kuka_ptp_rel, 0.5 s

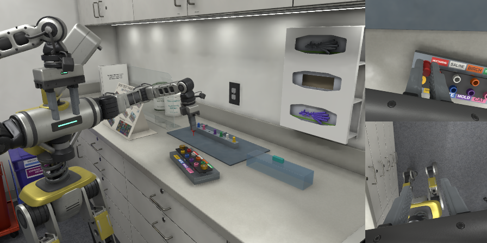R joints 151 27 -114 84 141 -104 52, 369 -135 406, 0 0 -100, 0 -100 0, 47. L joints 98 110 -84 112 84 -100 62, 265 544 148, 7 14 -99, 88 -48 0, 11. Torso joints 450. Base. Camera 1080 -510 610, -61 73 -31, 77 63 -4

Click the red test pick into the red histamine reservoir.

L: PTP_REL {A1 -3.62, A2 -3.14, A3 -3.11, A4 8.51, A5 -0.66, A6 5.12, A7 12.35}
L: GRIP(0.1)
